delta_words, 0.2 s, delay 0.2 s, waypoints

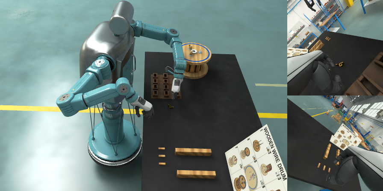R 29 1053 936, 0 100 0, 96 0 -28, 26, tips 15 18 124, 15 75 125, 6 43 74. L 229 1254 1286, 0 100 0, 14 0 99, 17, tips 17 -24 107, 17 -70 108, 6 -43 74. Base. Camera 2157, 2 69 72, 100 -2 0

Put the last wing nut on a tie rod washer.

R right 0 tipaway 0 close 1t501500500i500500500m500500499 L left 16 down 30 near 45 cw 8t500500500i500500500m500500500 B500499500
